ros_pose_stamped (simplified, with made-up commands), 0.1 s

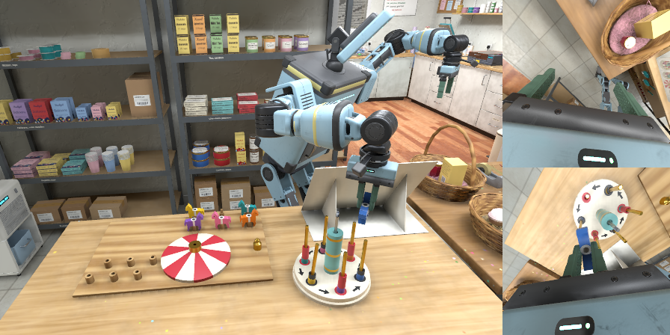R 522 -515 273, -2 0 -100, -96 -28 2, 18. L 422 418 379, 0 0 -100, 0 -100 0, 110. Base. Camera 808 -1224 727, -63 64 -44, 72 69 -2
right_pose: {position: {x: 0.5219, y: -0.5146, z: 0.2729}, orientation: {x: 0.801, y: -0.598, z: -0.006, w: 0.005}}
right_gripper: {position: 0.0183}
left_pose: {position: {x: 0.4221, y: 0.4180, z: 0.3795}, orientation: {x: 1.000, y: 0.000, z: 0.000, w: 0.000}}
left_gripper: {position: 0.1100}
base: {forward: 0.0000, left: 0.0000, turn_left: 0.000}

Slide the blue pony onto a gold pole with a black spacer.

right_pose: {position: {x: 0.5378, y: -0.5137, z: 0.2279}, orientation: {x: 0.811, y: -0.584, z: 0.000, w: 0.005}}
right_gripper: {position: 0.0002}
left_pose: {position: {x: 0.4216, y: 0.4178, z: 0.3797}, orientation: {x: 1.000, y: 0.000, z: 0.000, w: 0.000}}
